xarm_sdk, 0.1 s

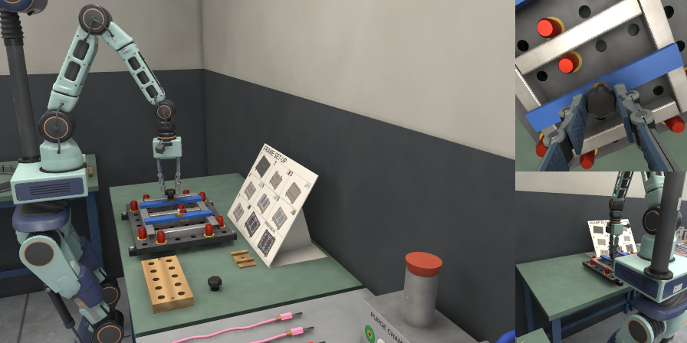R 372 -69 922, 0 -1 -100, -98 19 0, 34. Base. Camera 144 -1626 1454, 32 90 -29, 94 -34 -1
arm.set_servo_cartesian([372.2, -68.7, 921.6, 179.9, -0.3, -100.9])
arm.set_gripper_position(209)
base.move(0.0, 0.0, 0.0)

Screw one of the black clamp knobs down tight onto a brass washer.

arm.set_servo_cartesian([373.2, -68.6, 919.6, 180.3, -0.1, -130.1])
arm.set_gripper_position(2)
base.move(-0.1, -0.1, 0.0)
